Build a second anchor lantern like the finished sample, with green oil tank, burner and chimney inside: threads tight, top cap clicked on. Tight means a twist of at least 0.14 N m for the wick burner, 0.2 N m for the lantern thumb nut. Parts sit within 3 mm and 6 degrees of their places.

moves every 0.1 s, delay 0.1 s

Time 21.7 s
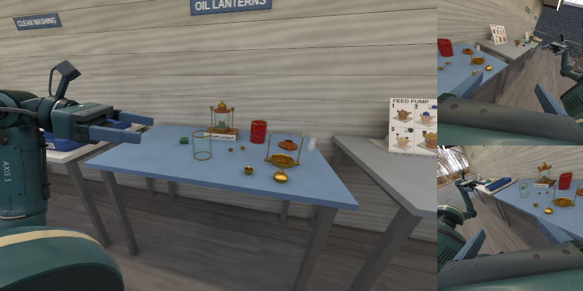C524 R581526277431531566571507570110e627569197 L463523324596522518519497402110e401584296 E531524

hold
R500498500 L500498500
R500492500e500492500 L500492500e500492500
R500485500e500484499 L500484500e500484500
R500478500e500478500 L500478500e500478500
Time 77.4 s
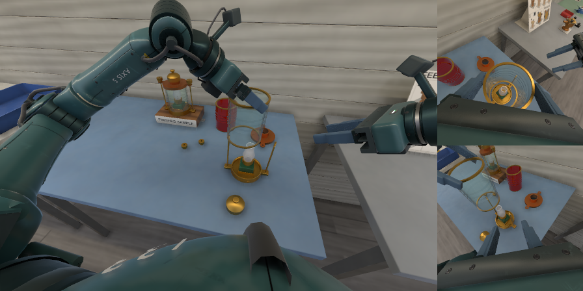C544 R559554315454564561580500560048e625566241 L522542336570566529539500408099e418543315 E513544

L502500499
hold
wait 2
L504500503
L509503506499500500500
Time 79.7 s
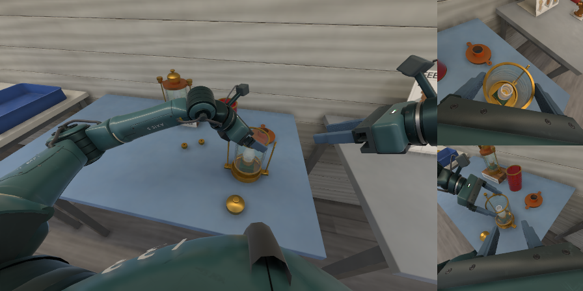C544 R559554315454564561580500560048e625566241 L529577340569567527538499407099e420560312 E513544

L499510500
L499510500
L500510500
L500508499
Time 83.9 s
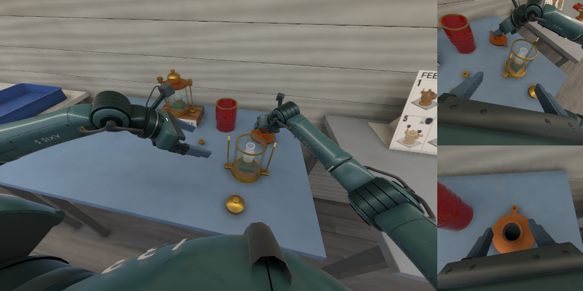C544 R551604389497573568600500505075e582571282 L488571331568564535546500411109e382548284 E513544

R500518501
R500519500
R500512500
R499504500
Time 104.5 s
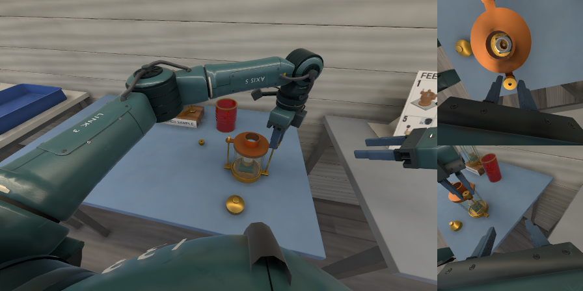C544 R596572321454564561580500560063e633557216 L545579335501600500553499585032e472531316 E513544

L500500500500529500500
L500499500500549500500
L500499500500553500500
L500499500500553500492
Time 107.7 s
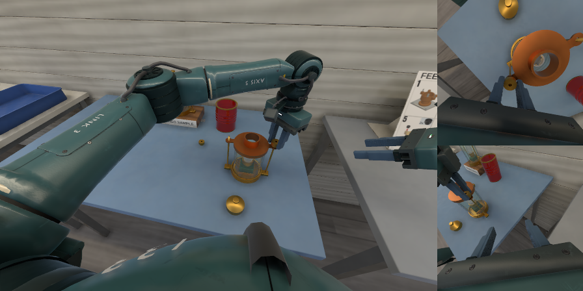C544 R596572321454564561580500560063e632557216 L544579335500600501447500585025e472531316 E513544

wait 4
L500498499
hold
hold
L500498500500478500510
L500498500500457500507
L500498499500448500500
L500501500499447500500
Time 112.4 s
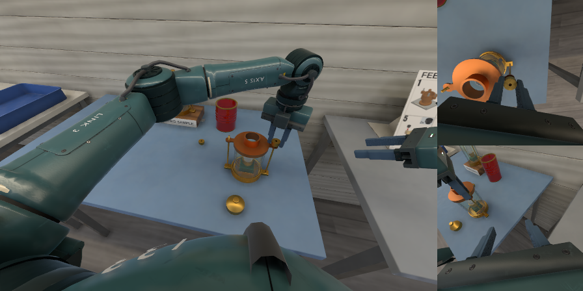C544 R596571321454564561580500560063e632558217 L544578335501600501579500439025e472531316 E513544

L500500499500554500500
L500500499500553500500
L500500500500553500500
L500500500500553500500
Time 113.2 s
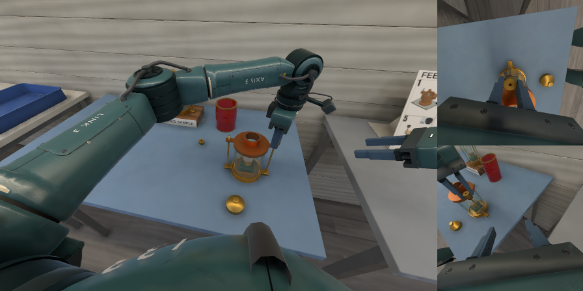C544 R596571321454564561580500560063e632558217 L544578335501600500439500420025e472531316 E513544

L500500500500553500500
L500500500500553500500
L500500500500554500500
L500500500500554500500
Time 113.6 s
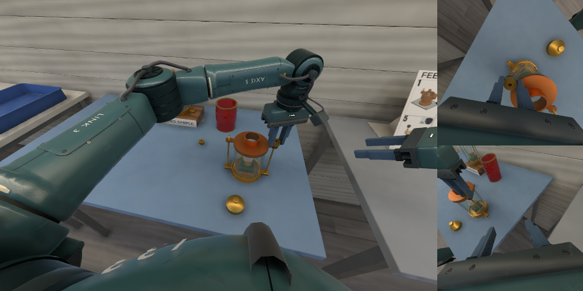C544 R596571321454564561580500560063e632558217 L544578335500600500401500486025e472531316 E513544

L500500500500553500500
L500500500500553500500
L500500500499553500500
L500500500499550500500
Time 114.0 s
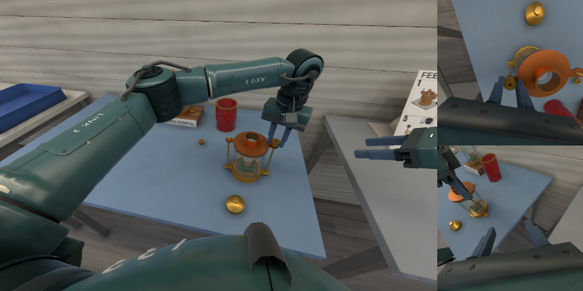C544 R596571321454564561580500560063e632558217 L544578335500600500420500559025e472531316 E513544

L500500500500532500500
hold
L500500500500502500500
hold
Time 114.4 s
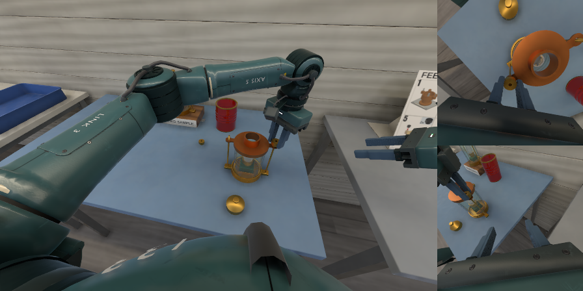C544 R596571321454564561580500560063e632558217 L544578335500600500447500585025e472531316 E513544

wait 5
L500501500
hold
hold
L500501500500478500510
L500501500500457500507
L500500500500447500500
L500499500500447500500
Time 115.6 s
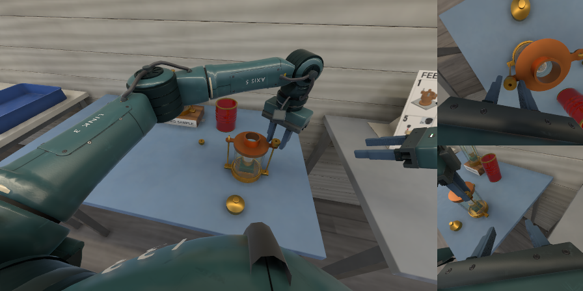C544 R596571321454564561580500560063e632558217 L544578335500600500424500566035e472531316 E513544

L500499500500447500500
L500500500500447500500
L500500500500446500500
L500500500500446500500
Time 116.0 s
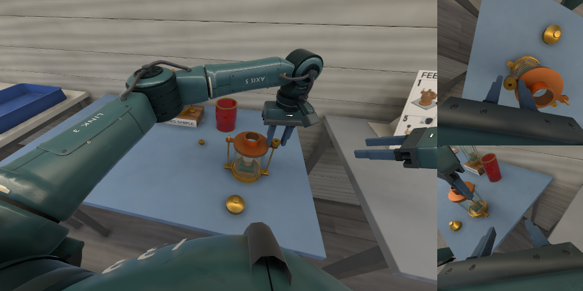C544 R596571321454564561580500560063e632558217 L544578335500600500400500494032e472531316 E513544

L500500500500447500500
L500500500500447500500
L500500500500447500500
L500500500500447501500
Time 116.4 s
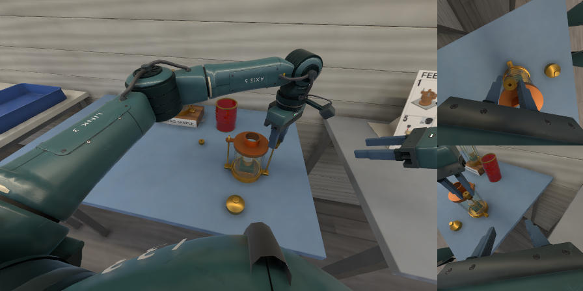C544 R596571321454564561580500560063e632558217 L544578335501600500433500425032e472530316 E513544

L500500500500447501500
L500500500500446500500e499502500
Re500500500 L500500500501446500500
L500500500500447500500e499501500
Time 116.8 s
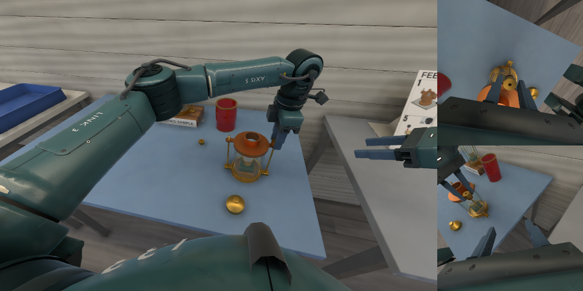C544 R596571321454564561580500560063e632558217 L544578335501600500505500400032e472530316 E513544

Re500497499 L500499500500447500500
L500501500500447500500e499502500
L500500500500447500500
L500501500500447501500
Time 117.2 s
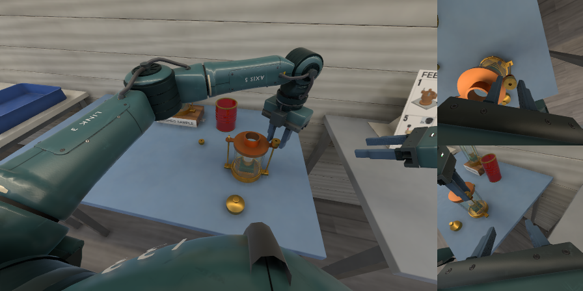C544 R596571321454564561580500560063e632558217 L544578335501600501574500432032e472530316 E513544

L500499500500447501500
L500500500500447500500
L500500500500446500500
L500500500500446500500
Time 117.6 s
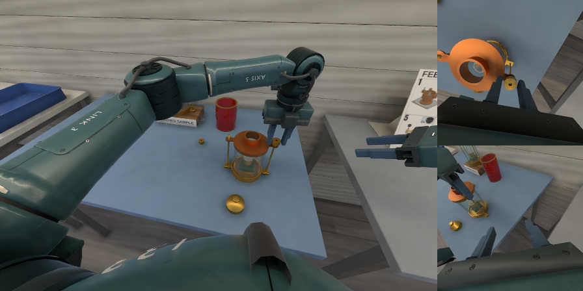C544 R596570321454564561580500560063e632557217 L544577335500600500600500503032e472529316 E513544

L500500500500447500500
L500500500500447500500
L500499500500447501500
L500499500500454501486e502503500
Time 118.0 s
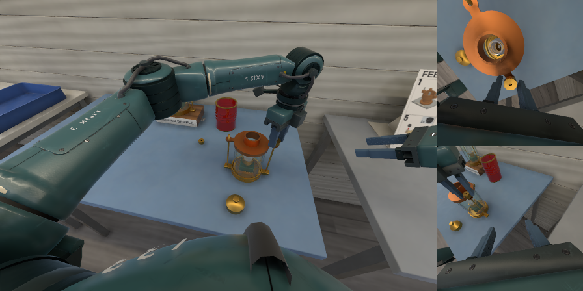C544 R596570321454564561580500560063e632557217 L544577335501600500569499573032e472529316 E513544

L500500500500490500500
L500501500500529499500
L499502500500549500500
L499502500500554500500
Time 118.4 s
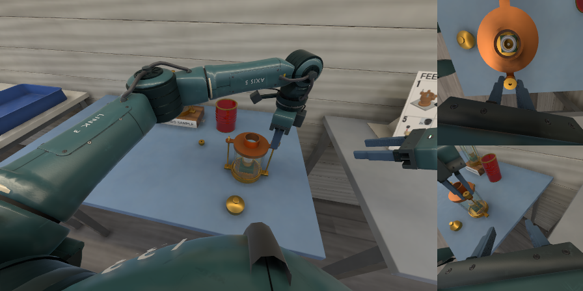C544 R596572321454564561580500560063e632558217 L545578335501600500554499584025e472531316 E513544

L499502500500555500492
L499501500500555500500
L500501500500554500500
L500501500500554500500
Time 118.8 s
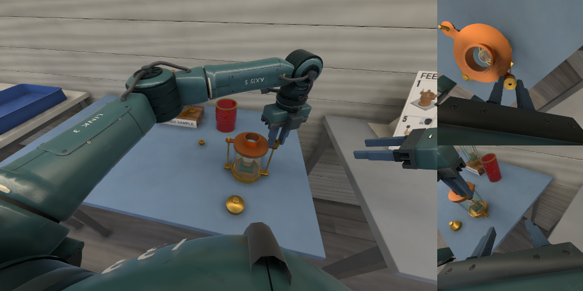C544 R596572321454564561580500560063e632558217 L544578335501600500598499522025e472531316 E513544

L500501500500554500500
L500501500500554500500
L500501500500553500500
L500501500500553500500
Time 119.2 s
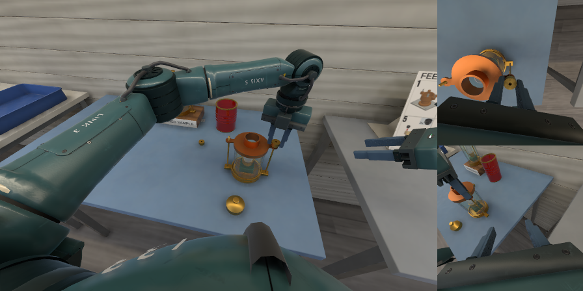C544 R596572321454564561580500560063e632558217 L544578335500600500584500446025e472531316 E513544

L500501500500554500500
L500501500500554500500
L500501500500553500500
L500501500500553500500
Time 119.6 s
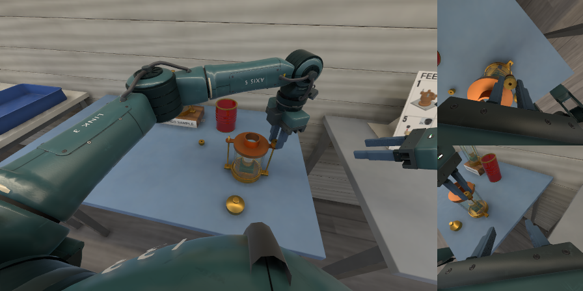C544 R596572321454564561580500560063e632558217 L544578335500600500522500402025e472531316 E513544

L500501500500553500500
L500501499499553500500
L500501499499554500500
L500501499499554500500
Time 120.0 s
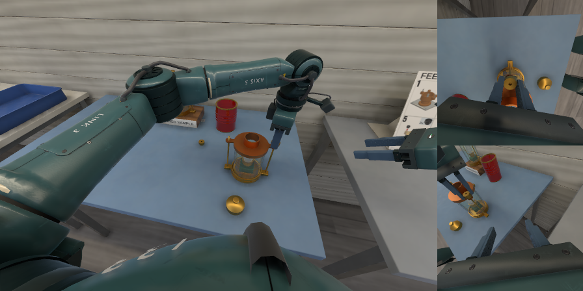C544 R596572321454564561580500560063e632558217 L544578335500600500448501415025e472531316 E513544

L500501499499553500500
L500501499499553500500
L500501499500554500500
L500501499500554500500
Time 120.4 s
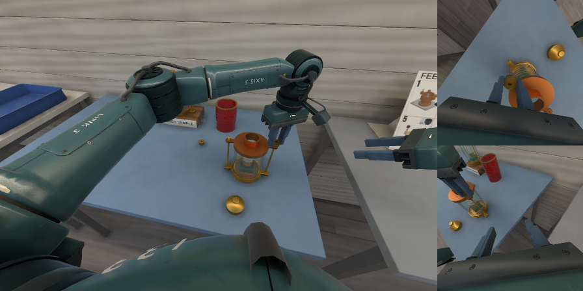C544 R596572321454564561580500560063e632558217 L544579335500600500403500476025e472531316 E513544

L500501499499553500500
L500501499499553500500
L500501499500553500500
L499501499500550500500
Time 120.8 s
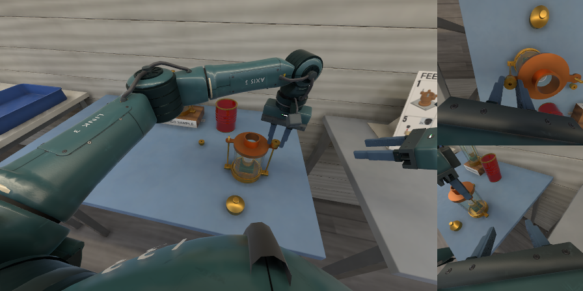C544 R596572321454564561580500560063e632558216 L544579335500600500414500551025e472531316 E513544

L499501499500532500500
hold
L499501499499502500500
hold
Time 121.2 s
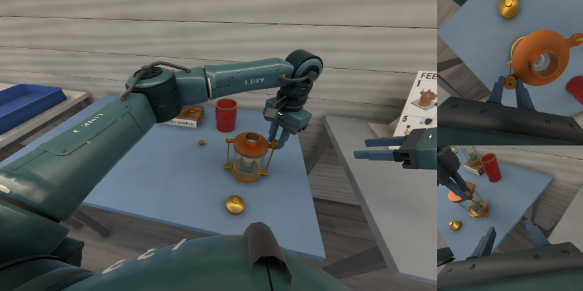C544 R596572321454564561580500560063e632558216 L544579335501600501447500585025e472531316 E513544

hold
L499501499500478501510
L499501499500456501507
L500501499499447500500
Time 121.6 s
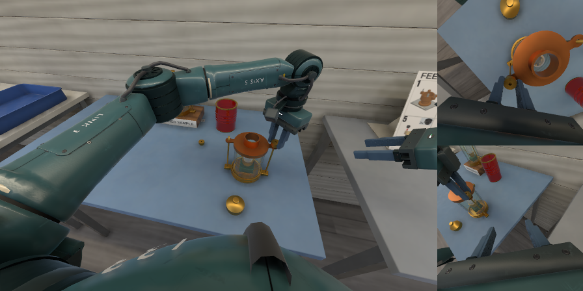C544 R596572321454564561580500560063e632558216 L544579335500600501439500579025e472531316 E513544

L500500500500446500500
L500500501500446500500
L500499501500447500500
L500499501500447500500
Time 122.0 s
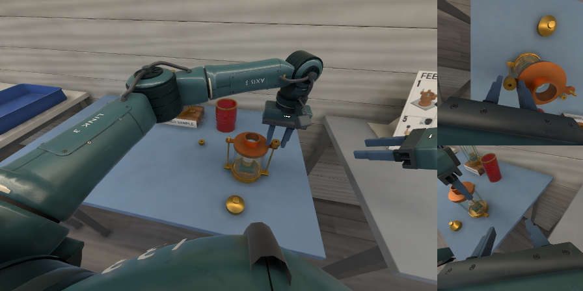C544 R596572321454564561580500560063e632558217 L544579335500600500401500513032e472531316 E513544

L500500500500447500500
L500500500500447500500e499503500
L500500500500447500500
L500500500500446500500
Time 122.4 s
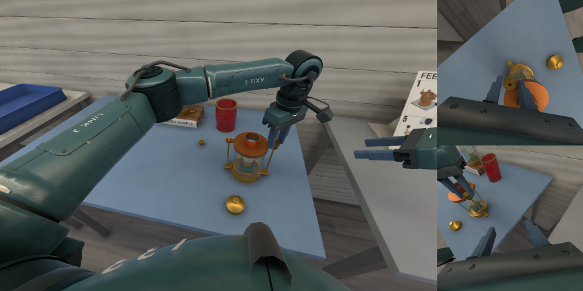C544 R596571321454564561580500560063e632558217 L544578335501600500420500440032e472531316 E513544

L500499500500446500500
L500500500500447500500
L500500500500447500500
L500500500500447501500
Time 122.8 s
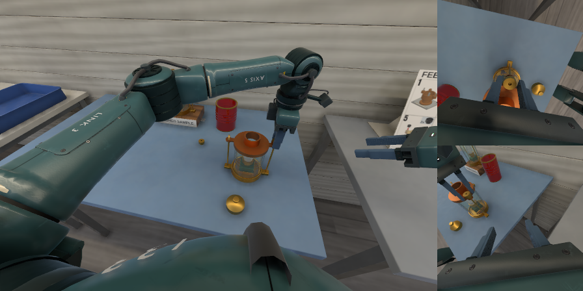C544 R596571321454564561580500560063e632557217 L544578335501600500486500401032e472530316 E513544

L500500500500447501500
L500500500500447500500
L500500500500447500500
L500500500500447500500
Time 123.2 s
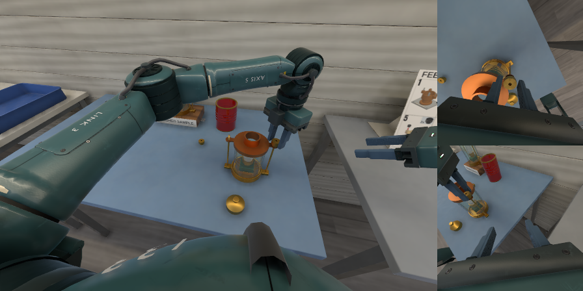C544 R596571321454564561580500560063e632558217 L544578335501600500559500419032e472530316 E513544

L500500500500446501500
L500500500500446501500
L500500500500447500500
L500500500501447500500e499502500
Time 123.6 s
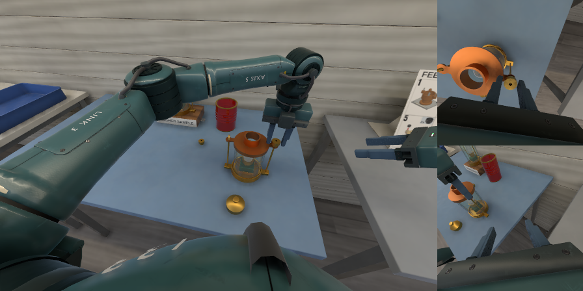C544 R596571321454564561580500560063e632558217 L544578335500600500599500484032e472529316 E513544

Re500498500 L500500500500447500500
L500500500500447500500
L500500500500447500500
L500501500500447501500
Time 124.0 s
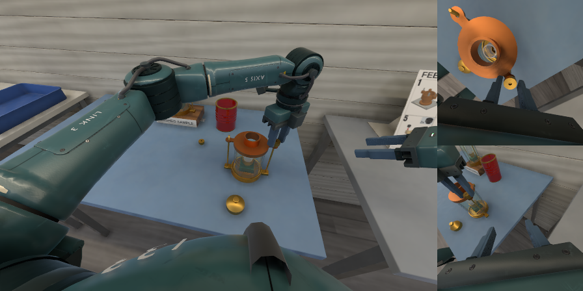C544 R596571321454564561580500560063e632557217 L544578335501600500582499558032e472529316 E513544

L500499500500454501486e500503499
L500499500500489500500
L500500500500528500500
L500500500500549500500
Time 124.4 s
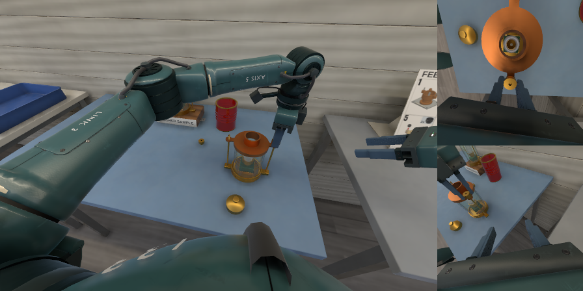C544 R596571321454564561580500560063e632557217 L544577335500600501541499591025e472529316 E513544

L500500499500553500500
L500500499499554500492
L500500499499554500500
L500500499500553500500
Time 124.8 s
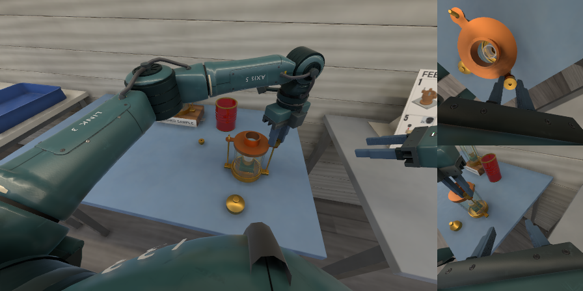C544 R596571321454564561580500560063e633557217 L544577335500600501592500540025e472530316 E513544

L500500499500553500500
L500500499500553500500
L500500499499553500500
L500500499499553500500
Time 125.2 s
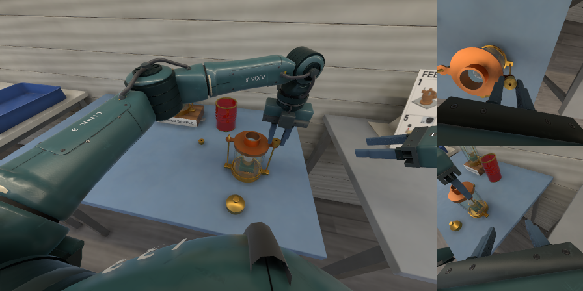C544 R596571321454564561580500560063e633557217 L544577335500600501594500465025e472530316 E513544

L500500499500553500500
L500500499500553500500
L500500499499553500500
L500500500499553500500
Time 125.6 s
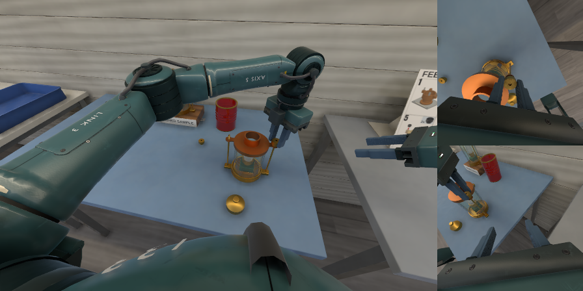C544 R596571321454564561580500560063e633557217 L544577335500600501542500409025e472530316 E513544

L500500500499553500500
L500500500499553499500
L500500500499553499500
L500500500500553500500
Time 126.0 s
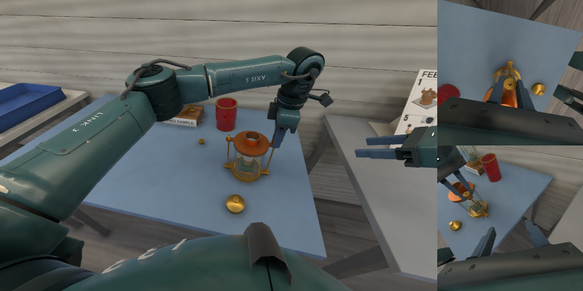C544 R596571321454564561580500560063e633557217 L544577335500600500467500406025e472530316 E513544

L500500500500553500500
L500500500500553500500
L500500500500553500500
L500500500500553500500
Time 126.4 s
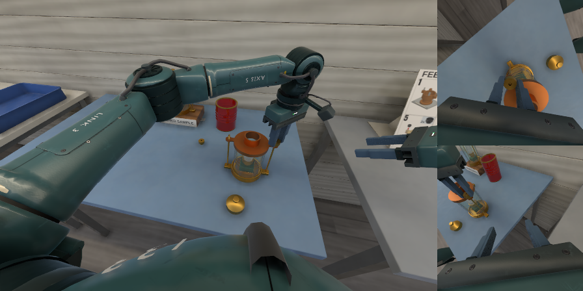C544 R596571321454564561580500560063e633557217 L544577335500600500410500456025e472530316 E513544

L500500500500550500500
L500500500500532500500
hold
hold
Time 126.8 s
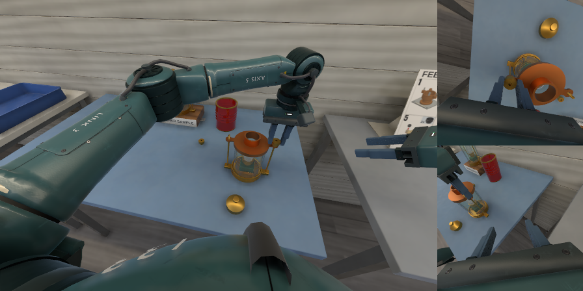C544 R596571321454564561580500560063e633557217 L544577335500600500402500519025e472530316 E513544

hold
L500500500500500500510
L500500500500500500507
hold
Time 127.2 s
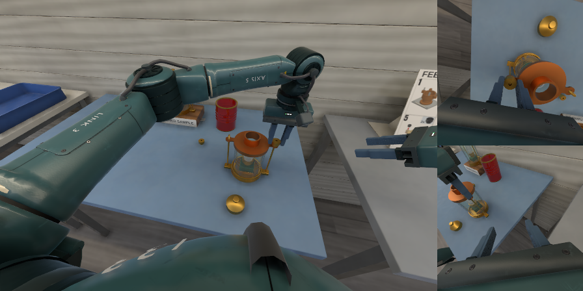C544 R596571321454564561580500560063e633557217 L544577335500600500402500521029e472530316 E513544

hold
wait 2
L500496500
L499490500
L496483502500498500500
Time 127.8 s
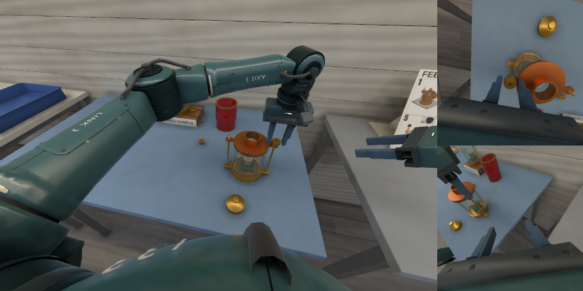C544 R596571321454564561580500560063e633557217 L544576335500600500402500521032e472530316 E513544

L492478506500495500513
L484477512500490500500
L476480517500487500500
L469488521500484500500
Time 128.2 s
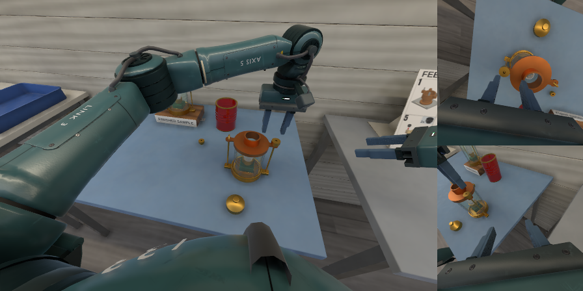C544 R596571321454564561580500560063e632557217 L539567338500600500401500511045e470526317 E513544

L464497524499483500500
L461506526499483500500
L460514527500483500500
L461520527500484501500
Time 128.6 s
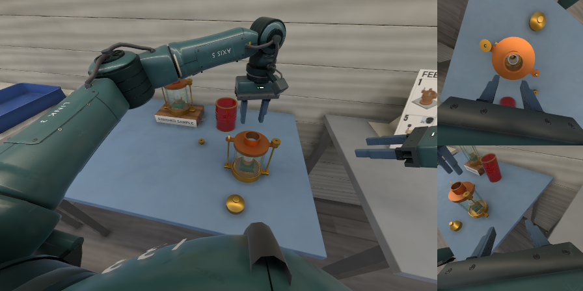C544 R596571321454564561580500560063e633557217 L524567349501600500401501486045e458525319 E513544

L461524526500485501500
L462527525500485500500
L463529524500486500500
L464531523500486500500
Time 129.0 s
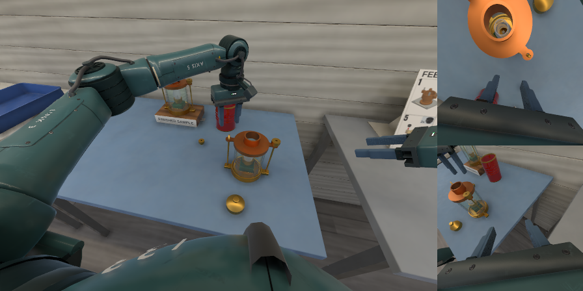C544 R596571321454564561580500560063e633557217 L508577360501600500407500464045e446530321 E513544

L465533522500487500500
L466536522500487500500
L467537521500487501500
L469535518500487501500
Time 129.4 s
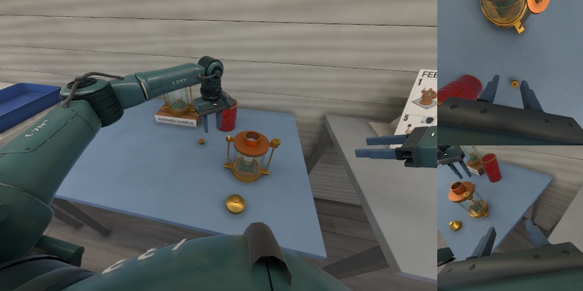C544 R596571321454564561580500560063e633557217 L493592369500600499415500447045e437537320 E513544

L474531515501489500500
L481523511501492500500
L489515507500495500500
L495506504
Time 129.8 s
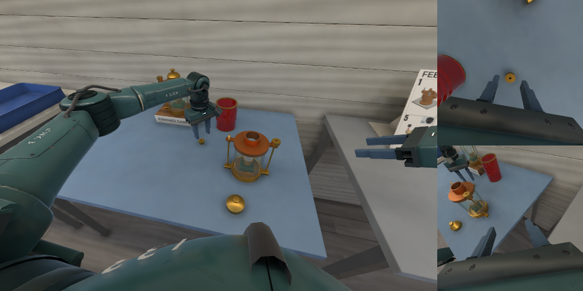C544 R596571321454564561580500560063e633557217 L483604375500600500424500435045e433543319 E513544

hold
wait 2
L500500500
L500501500
L499504500
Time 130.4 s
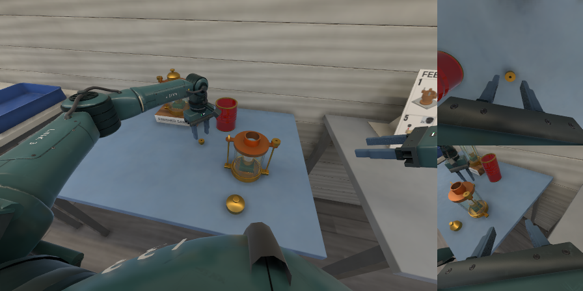C544 R596571321454564561580500560063e633557217 L482605375500600499425500434045e433544319 E513544

L499507500501500500500
L499512501
L499516500500500500487
L499519500
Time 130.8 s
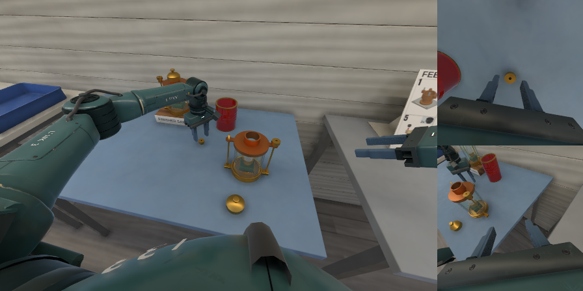C544 R596571321454564561580500560063e633557217 L482608376500600500425500434045e433545319 E513544

L500519500
L500512500
hold
hold
